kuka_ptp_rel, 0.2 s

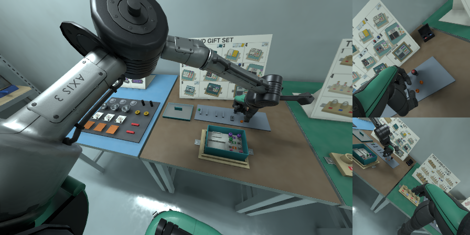R joints 92 135 -57 132 120 -68 -10, 303 -422 235, 0 0 -100, 98 21 0, 96, tips 15 -12 123, 21 106 124, 4 106 125, -13 107 122, -28 104 102. L joints 123 -4 -126 78 81 -57 95, 592 -85 38, -2 0 -100, -99 -12 2, 6, tips 18 -31 106, 18 -62 107, 6 -44 74, -10 -40 66, -21 -39 59. Torso joints 180. Base. Camera 172 32 423, 62 30 -72, 36 -93 -8

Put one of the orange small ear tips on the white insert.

R: PTP_REL {A1 -0.21, A2 -0.19, A3 -0.19, A4 0.02, A5 -0.26, A6 0.23, A7 0.12}
L: PTP_REL {A1 -0.96, A2 0.31, A3 0.46, A4 -0.40, A5 -0.80, A6 -0.28, A7 -0.25}
L: GRIP(6.0)
SET_torso({t1 1.0})
